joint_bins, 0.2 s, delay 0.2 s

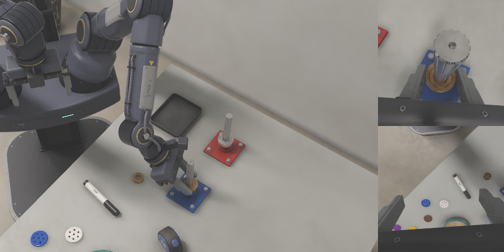R joints -55 27 -13 71 -9 97 43, 376 23 1151, 0 0 -100, 0 100 0, 110. L joints 4 35 5 102 -82 54 -64, 537 340 878, 31 54 -78, 86 -50 0, 44. Torso joints 460. Camera 1245 100 2159, -56 18 -81, 27 96 3

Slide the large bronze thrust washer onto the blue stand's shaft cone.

128 128 128 128 128 128 128 255 128 128 128 128 128 128 128 151 128
